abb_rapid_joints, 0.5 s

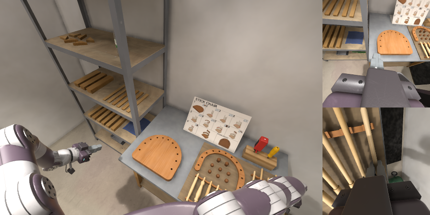R joints 83 107 1 25 -17 39 -26, 84 -739 813, -17 -17 -97, -68 -69 24, 10. L joints 28 45 25 93 -92 -54 18, 511 222 1074, 50 -65 -57, -81 -59 -3, 0. Torso joints 895. Base. Camera 22 -20 1776, 71 -16 -69, -22 -98 0
T_ROB_R: MoveAbsJ [83.2,106.7,1.2,25.4,-17.3,39.0,-25.7], vmax, fine, tool0;
T_ROB_R: g_MoveTo 9.6;
T_ROB_L: MoveAbsJ [28.0,44.9,25.3,93.3,-92.5,-54.0,18.1], vmax, fine, tool0;
T_ROB_L: g_MoveTo 0.0;
Set_torso [894.9];
Set_base [0.0,0.0,0.0];

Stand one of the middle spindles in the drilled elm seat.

T_ROB_R: MoveAbsJ [82.2,79.6,19.1,47.5,-18.6,25.5,-21.7], vmax, fine, tool0;
T_ROB_R: g_MoveTo 0.3;
T_ROB_L: MoveAbsJ [28.0,44.9,25.2,93.2,-92.6,-54.1,18.2], vmax, fine, tool0;
T_ROB_L: g_MoveTo 0.4;
Set_base [0.1,0.0,0.0];
